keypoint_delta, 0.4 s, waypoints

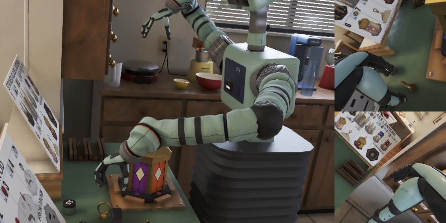R -19 201 1611, 0 100 0, -97 0 -24, 81, tips 13 -10 103, 18 89 104, 3 90 105. L -91 541 1007, 0 100 0, 92 0 -40, 50, tips 12 -8 105, 18 -71 105, 4 -71 105. Base. Camera 649, 3 30 95, 99 -11 0

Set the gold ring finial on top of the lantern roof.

R500500500t500500500i500500500 L482524507499500487501500510t500500500i500500500m500500500 B500500500
